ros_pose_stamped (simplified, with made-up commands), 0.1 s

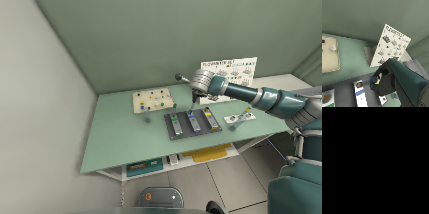R 563 -191 1028, 0 0 -100, 84 -54 0, 5, tips 15 32 124, 16 59 125, 6 45 63, -10 42 56, -22 41 51. Base. Camera 131 -3 1475, 64 1 -77, 2 -100 0
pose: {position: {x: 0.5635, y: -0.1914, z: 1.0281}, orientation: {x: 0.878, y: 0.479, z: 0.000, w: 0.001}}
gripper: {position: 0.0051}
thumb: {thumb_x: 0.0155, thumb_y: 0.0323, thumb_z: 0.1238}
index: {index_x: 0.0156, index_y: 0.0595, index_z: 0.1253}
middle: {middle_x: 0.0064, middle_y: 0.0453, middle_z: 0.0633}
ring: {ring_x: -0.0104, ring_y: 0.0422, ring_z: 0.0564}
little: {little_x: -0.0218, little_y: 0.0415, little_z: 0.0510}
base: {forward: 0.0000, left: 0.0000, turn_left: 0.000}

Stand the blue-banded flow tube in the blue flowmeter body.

pose: {position: {x: 0.5650, y: -0.1916, z: 1.0264}, orientation: {x: 0.878, y: 0.479, z: 0.000, w: 0.001}}
gripper: {position: 0.0000}
thumb: {thumb_x: 0.0163, thumb_y: 0.0452, thumb_z: 0.1199}
index: {index_x: 0.0176, index_y: 0.0476, index_z: 0.1212}
middle: {middle_x: 0.0064, middle_y: 0.0448, middle_z: 0.0635}
ring: {ring_x: -0.0098, ring_y: 0.0417, ring_z: 0.0569}
little: {little_x: -0.0211, little_y: 0.0406, little_z: 0.0516}
